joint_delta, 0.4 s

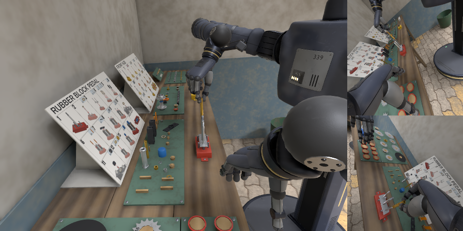R joints 112 54 -100 136 70 -70 69, 431 -125 193, 2 0 -100, 94 34 2, 0, tips 16 37 125, 16 57 126, 6 44 66, -10 41 59, -22 41 53. L joints 52 48 -29 92 99 -102 -59, 496 265 140, 1 0 -100, 11 99 0, 96, tips 15 12 123, 21 -106 124, 4 -106 125, -13 -107 122, -28 -104 102. Torso joints 643. Base. Camera 708 494 447, -24 -87 -42, -95 30 -7

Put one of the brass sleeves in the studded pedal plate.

R447510464528388522545500t500508498i501492498m500500500r500500500l500500500 L501500500500500499501500 T499 B500500500
